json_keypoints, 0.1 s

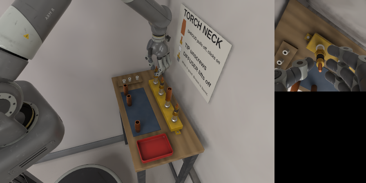R 709 24 1003, 0 0 -100, 3 -100 0, 24, tips 0 -25 176, 30 22 178, 0 22 178, -30 22 178. Base. Camera 126 -442 1611, 47 50 -73, 71 -71 -3
{"arm": {"points": [709.7, 24.5, 1123.4, 708.7, 46.3, 1003.4, 710.2, 2.6, 1003.4], "thumb": [0.0, -24.7, 175.6], "index": [30.3, 22.2, 178.0], "middle": [0.0, 22.3, 178.0], "ring": [-30.3, 21.9, 177.9]}, "base": [0.0, 0.0, 0.000]}

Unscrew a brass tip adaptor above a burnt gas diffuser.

{"arm": {"points": [709.6, 24.5, 1123.5, 718.9, 43.4, 1003.3, 699.2, 4.7, 1003.6], "thumb": [0.0, -24.9, 175.7], "index": [30.3, 22.1, 177.9], "middle": [0.0, 22.2, 178.1], "ring": [-30.3, 22.0, 177.8]}, "base": [-0.1, 0.0, 0.000]}
